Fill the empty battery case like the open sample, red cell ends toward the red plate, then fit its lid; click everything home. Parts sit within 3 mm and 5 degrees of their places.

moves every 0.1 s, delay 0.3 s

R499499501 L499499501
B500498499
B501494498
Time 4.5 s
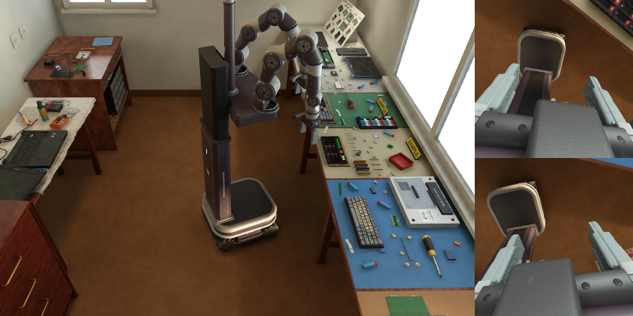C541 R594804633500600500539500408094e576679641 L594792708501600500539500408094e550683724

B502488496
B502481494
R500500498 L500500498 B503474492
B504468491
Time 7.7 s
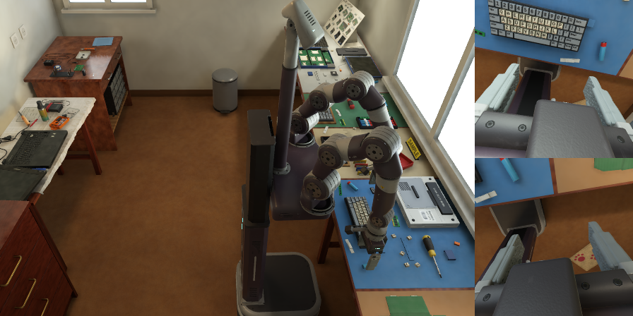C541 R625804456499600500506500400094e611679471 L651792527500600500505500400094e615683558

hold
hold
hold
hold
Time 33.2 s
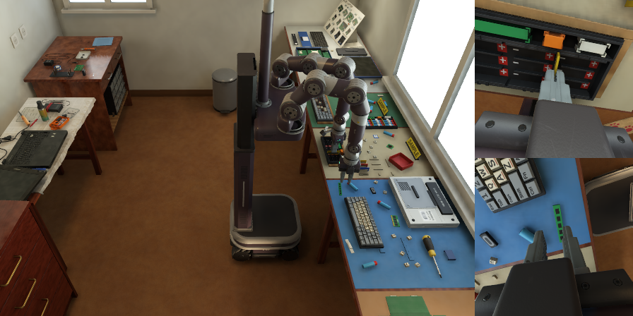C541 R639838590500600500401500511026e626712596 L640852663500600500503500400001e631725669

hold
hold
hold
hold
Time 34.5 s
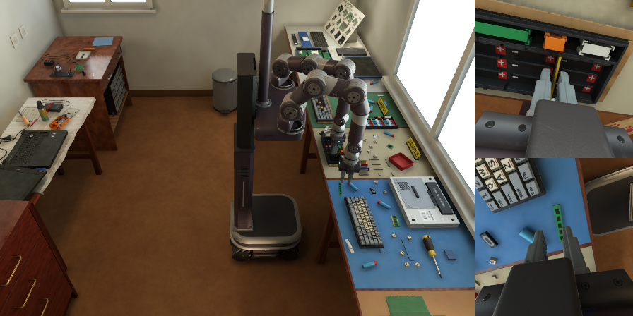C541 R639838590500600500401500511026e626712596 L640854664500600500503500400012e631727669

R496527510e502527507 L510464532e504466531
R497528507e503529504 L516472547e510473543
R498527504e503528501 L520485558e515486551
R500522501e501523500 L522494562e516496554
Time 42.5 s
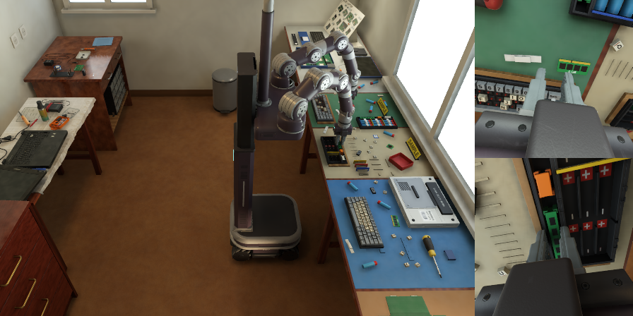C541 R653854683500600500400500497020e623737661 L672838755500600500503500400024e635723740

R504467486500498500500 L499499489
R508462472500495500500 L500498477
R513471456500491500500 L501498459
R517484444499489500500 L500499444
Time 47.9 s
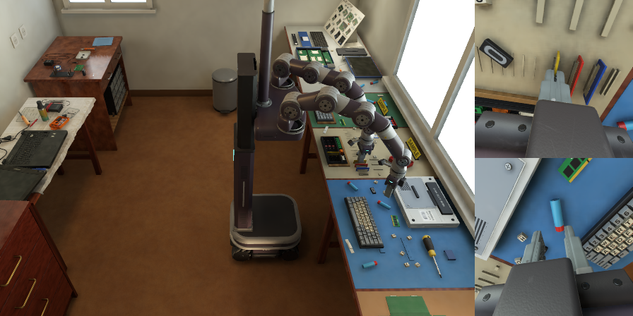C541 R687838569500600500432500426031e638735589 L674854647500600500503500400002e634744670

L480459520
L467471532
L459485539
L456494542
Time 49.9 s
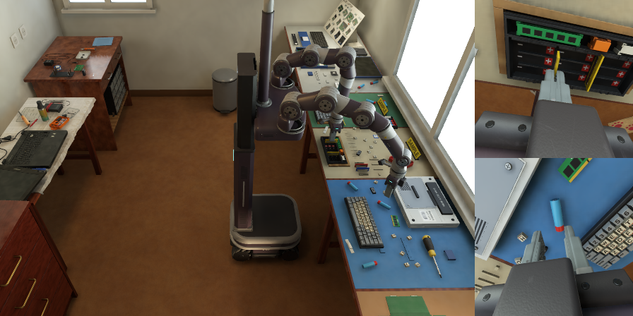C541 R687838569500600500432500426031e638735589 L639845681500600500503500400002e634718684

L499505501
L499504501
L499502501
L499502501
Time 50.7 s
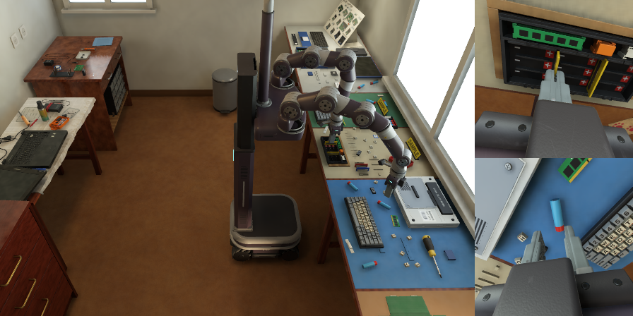C541 R687838569500600500432500426031e638735589 L639849681500600500503500400002e635722683

L499505501
L499505501
L499505501500500499511
hold
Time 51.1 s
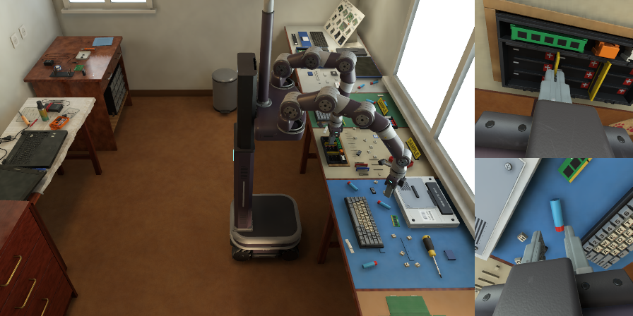C541 R687838569500600500432500426031e638735589 L639852681500600500503500400002e635724683

hold
hold
hold
hold
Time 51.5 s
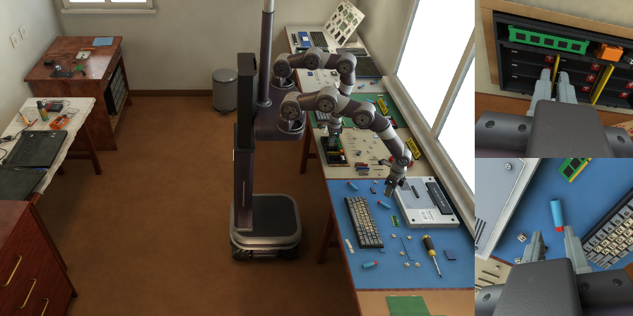C541 R687838569500600500432500426031e638735589 L639853681501600500503500400013e636726683

hold
R497504500 L500492500500500500518
R495510499 L499483502500499500500
R494517498 L499472511500495500500
R495521499 L498465523500491500500
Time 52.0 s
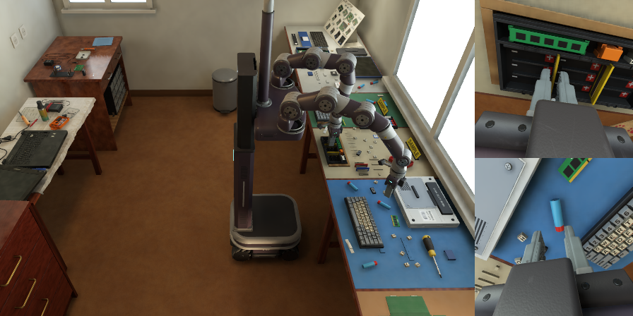C541 R687838569500600500432500426031e638735589 L639853681501600500503500400013e636726683

R496522500 L498471539500486500500
R498521500 L498482551500481501500
R499518501 L498492558500478501500
R499513501 L497497559500478500500
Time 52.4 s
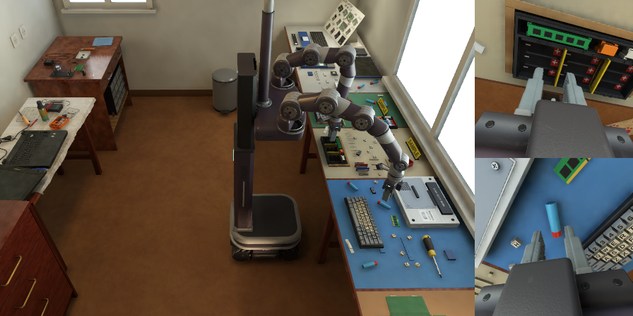C541 R685845568500600500432500426031e638740588 L639843686501600500510500400031e634716688

R499506500 L497500558500478500500
L497500558500478500500
L497500556501478500500
L498500551501480500500
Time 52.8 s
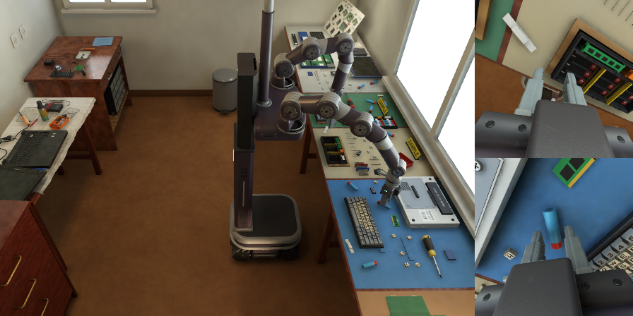C541 R685853568500600500432500426031e638748588 L639838708500600500538500407031e635711709

L499500538501485500500
L499500525500490500500
L499499512
hold
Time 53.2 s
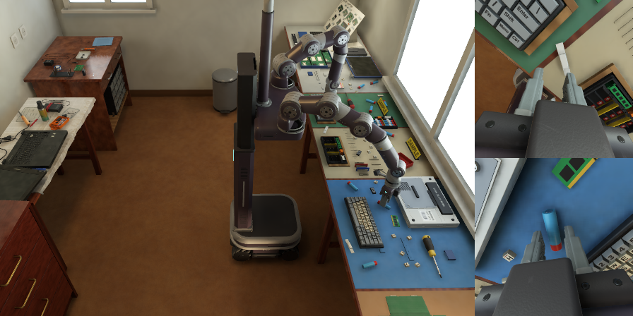C541 R685854568500600500432500426031e638748588 L638838732500600500564500423031e632711731

L499500500500500499500
hold
hold
R499499501 L499499500
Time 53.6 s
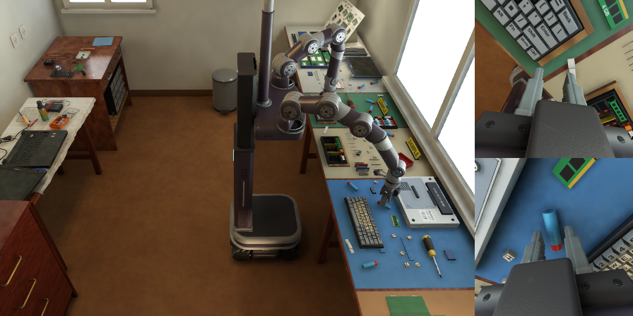C541 R685854568500600500432500426031e638748588 L637838738500600500571500429031e630711736

hold
R499503500
R500509500
R501511500
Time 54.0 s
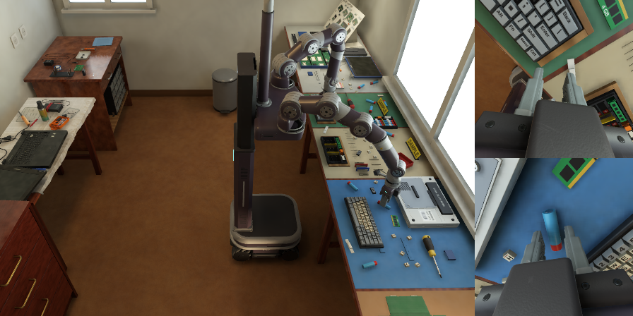C541 R685854568500600500432500426031e638748588 L637838738500600500571500429031e630711736

R500507501
R499502501500501499469
hold
R499499500
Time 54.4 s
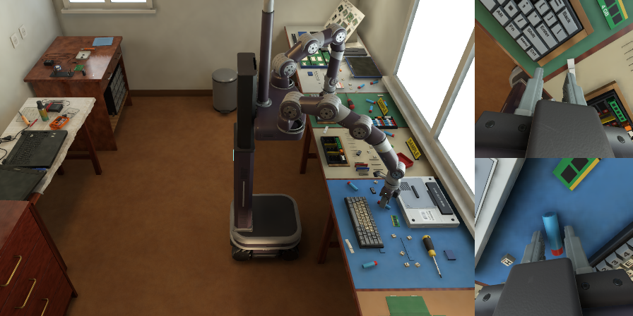C541 R685857568500600500432500426031e638752588 L638838738500600500571500429031e630711736

hold
R499494500
R499484500
R498469503500497500500
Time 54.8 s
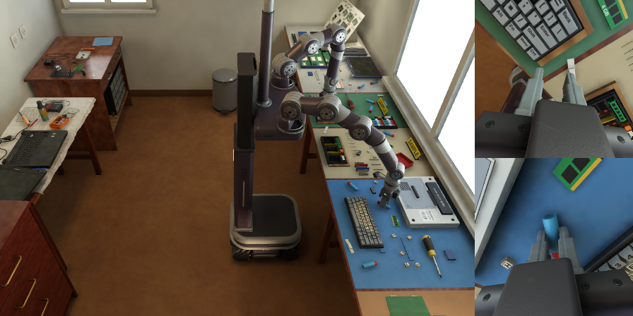C541 R685858568500600500432500427017e638753588 L637838738500600500571500429031e630711736

R495453509500494500500
R488452523500486501500
R480464542500474501500
R474481555500465501500
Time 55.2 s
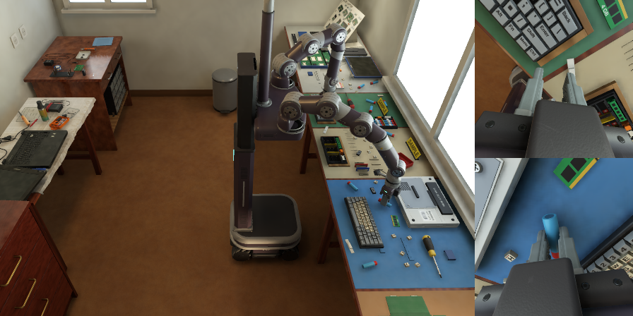C541 R685852568501600500433501426017e638746588 L638838738500600500571500429031e630711736

R472492560500461501500
R471497562500460501500
R471499562501459500500
R471499562501459500500
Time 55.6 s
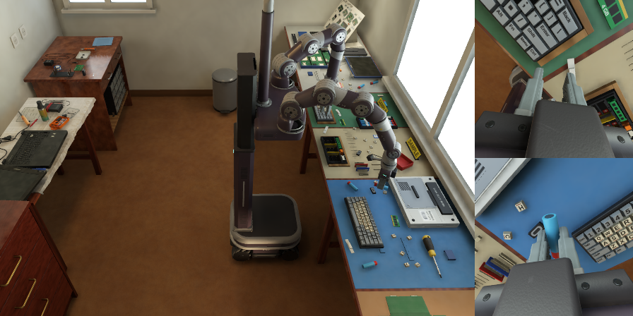C541 R679837583501600500461500408017e636726597 L637838738500600500571500429031e630711736

R471499562501460501500
R471500562500460501500
R471500562500459500500
R471499561501459500500
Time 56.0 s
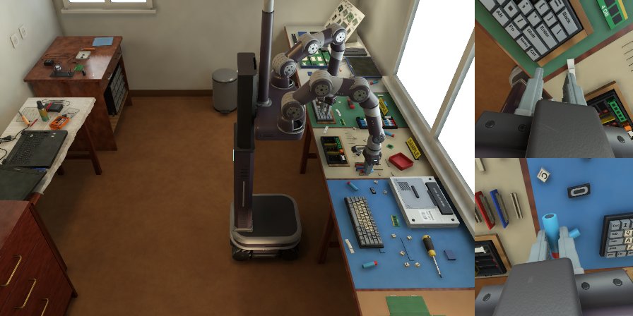C541 R668836609501600500518499402017e633718612 L638838738500600500571500429031e630711736

R471499561501460501500
R472500561501460501500
R471502562501459501500
R472509559501461501500
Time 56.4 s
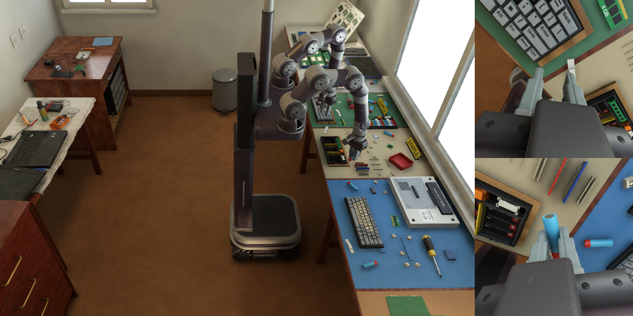C541 R656836635501600499569499428017e628715630 L638838739500600500571500429031e630711736

R475520554501465500500
R481526540502473500500
R489525522502485500500
R495518508501494500500
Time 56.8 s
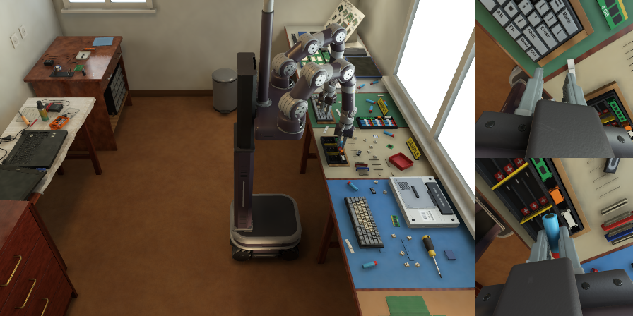C541 R645838660500600499597500477017e621716648 L637838739500600500571500429031e630711736

hold
R499502500
hold
R499499500
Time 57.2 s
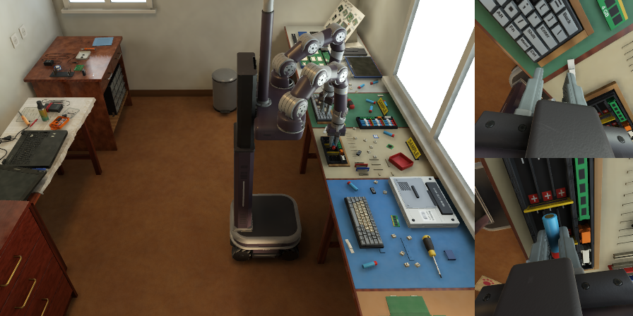C541 R640848672500600500600500502017e619726657 L638838739500600500571500429031e630711736

hold
hold
R500499498
R500499497
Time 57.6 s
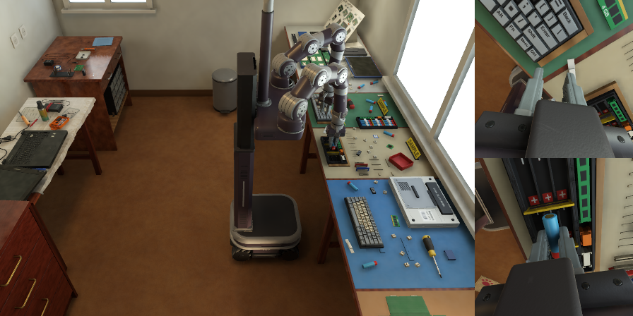C541 R640849672500600500600500503017e619726657 L637838739500600500571500429031e630711736

R499499498
hold
hold
hold
R499501500
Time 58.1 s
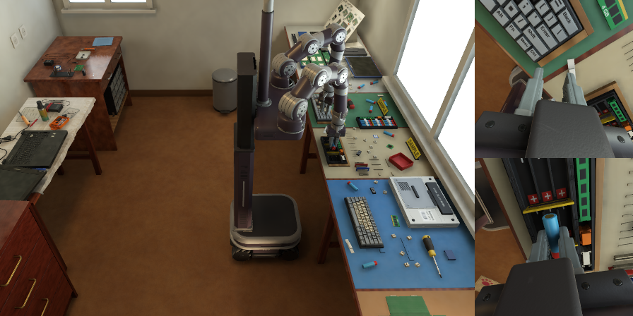C541 R640849672500600500600500503017e620726657 L638838739500600500571500429031e630711736

R499504500
R499505500
R499505500
R499505499
R499505499
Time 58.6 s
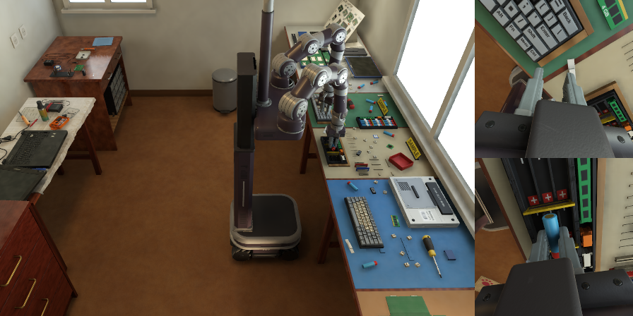C541 R640850672500600500600500503017e620727657 L637838739500600500571500429031e630711736

R499505499
R499505499
R499505499
R499505499
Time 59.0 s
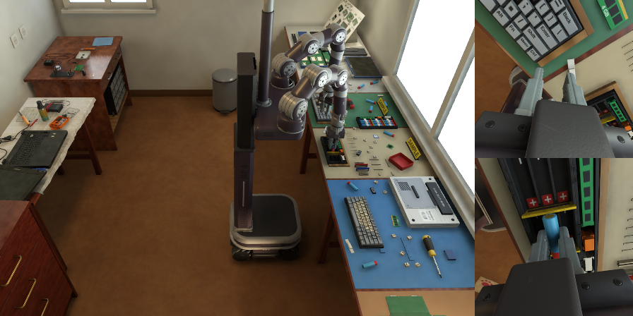C541 R640852672500600500600500503017e620729658 L638838739500600500571500429031e630711736

R499505499
R499504499500499500510
R499501499500499500507
hold
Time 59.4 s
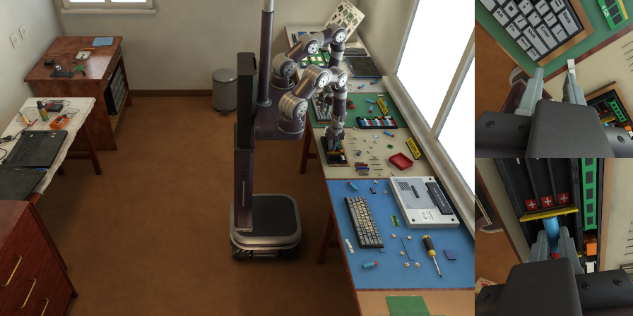C541 R640855672500600500600500503017e620732658 L638838739500600500571500429031e630711736

hold
hold
hold
hold
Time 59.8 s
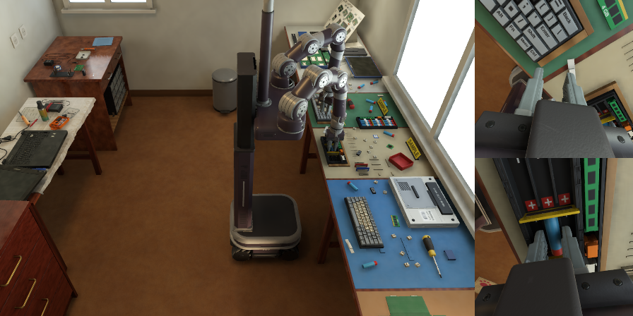C541 R640856672500600500600500503024e621733658 L638838739500600500571500429031e630711736

hold
R499491500500500500507 L504499504
R501481501500501500500 L511499510
R506468505501503500500 L521499520
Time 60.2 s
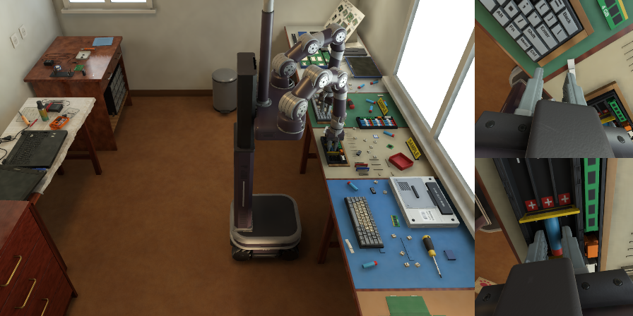C541 R640856672500600500600500503024e621733658 L638838739500600500571500429031e630711736

R513460512501507500500 L530499528
R526466523500513500500 L536499533
R537478533500518500500 L538499536
R542489537500520500500 L537499536
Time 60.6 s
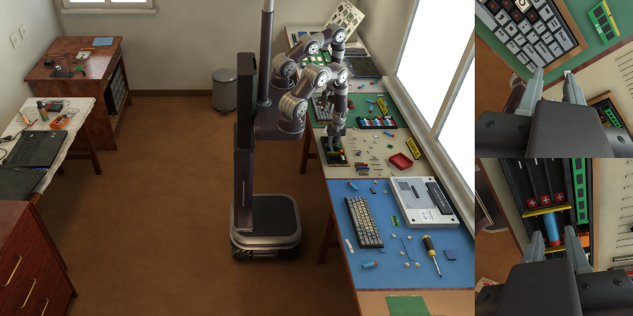C541 R642846673500600501600500500031e620726657 L644838745500600500571500429031e630712738

R540496535500519500500 L534499533
R529499526500514500500 L525499523
R518499517501510500500 L515499514
R508498508 L505498506
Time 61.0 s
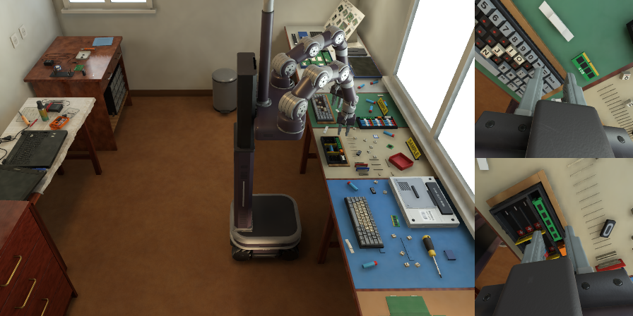C541 R657838687500600500597500475031e622725660 L660838760500600499571500429031e631718745

L501498501
R500499499500500499500
hold
hold
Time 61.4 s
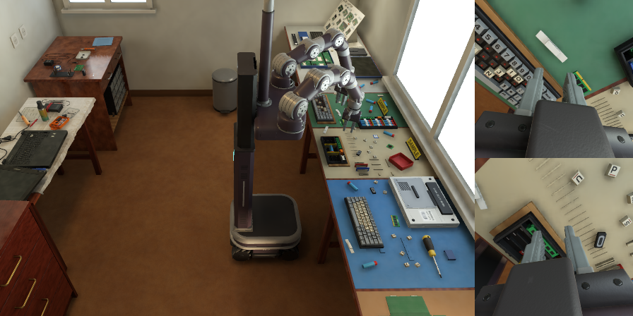C541 R665838693499600500593501463031e624732663 L666838766500600500571500429031e631723747

hold
hold
L498498498
L498498497
hold
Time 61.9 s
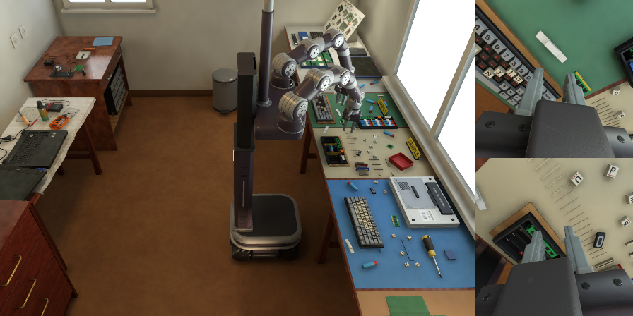C541 R665838693500600500593500463031e624732663 L666838766500600500571500429031e631723747

hold
L500499499
hold
B501502500
B505507500
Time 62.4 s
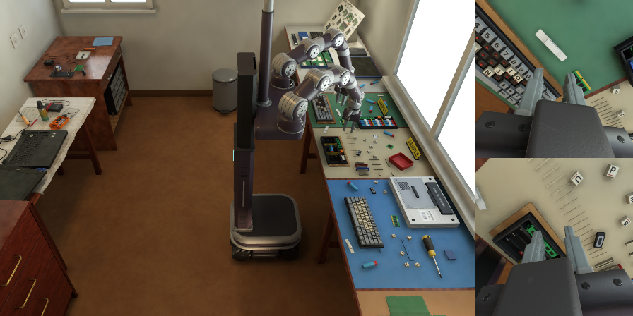C541 R665838693500600500593500463031e624732663 L666838765500600500571500429031e631722747

B512515500
R500500501 B518524500
B523532500
B528538500
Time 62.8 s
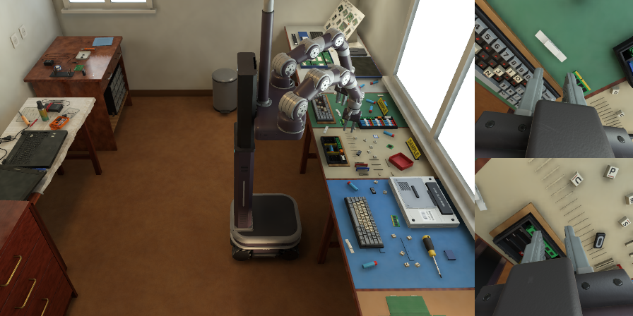C541 R665838694500600500593500463031e625732664 L666838766500600500571500429031e632723748

B533544500
B536549500
B539552500
B541555501
